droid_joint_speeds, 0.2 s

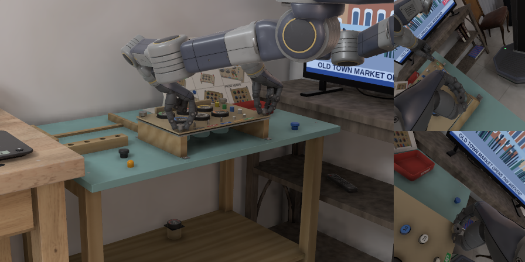R joints 9 72 -78 55 41 -115 130, 576 -160 93, 0 1 -100, -2 -100 -1, 17, tips 15 29 124, 24 62 126, 7 61 125, -10 43 56, -22 42 50. L joints 24 77 -81 37 112 -90 -98, 576 161 94, -1 0 -100, 33 94 -1, 18, tips 16 -30 124, 24 -62 126, 6 -63 125, -10 -43 56, -22 -42 51. Torso joints 573. Base. Camera -642 1024 500, 77 -58 -27, -60 -80 1

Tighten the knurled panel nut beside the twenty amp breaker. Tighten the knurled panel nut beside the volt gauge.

[-0.31, 0.32, -0.35, -0.84, 0.89, -0.04, 0.82, 0.82, -0.010, -0.051, 0.010, 0.009, 0.035, 0.010, 0.000, 0.030, 0.005, 0.000, 0.000, 0.000, 0.000, 0.000, 0.000, -0.59, 0.14, -0.07, -0.91, -0.03, -0.66, -1.20, 0.82, 0.000, 0.042, 0.011, 0.005, -0.030, 0.005, 0.000, -0.020, 0.005, 0.000, 0.000, 0.000, 0.000, 0.000, 0.000, -0.001, 0.000, 0.000, 0.00]
